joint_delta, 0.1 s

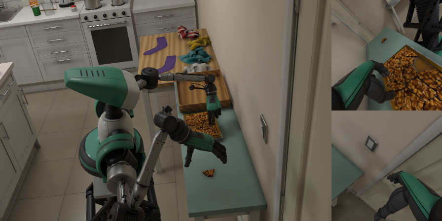R joints 116 95 -54 118 -80 106 -156, 318 -395 421, 3 -1 -100, 100 0 3, 96, tips 15 -12 123, 21 106 124, 4 106 125, -13 107 122, -28 104 102. L joints 91 54 -98 63 132 -81 -98, 523 314 60, 0 -2 -100, 17 99 -2, 45, tips 15 -17 124, 23 -76 125, 7 -77 125, -10 -40 66, -21 -39 60. Torso joints 269. Base. Camera 131 -1295 1229, 8 83 -54, 98 -17 -12

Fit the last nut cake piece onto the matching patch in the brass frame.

R500501500500500500500500 L508517505565490525548502t500501500i500499500m500499500r500500500l500500499 B500500500
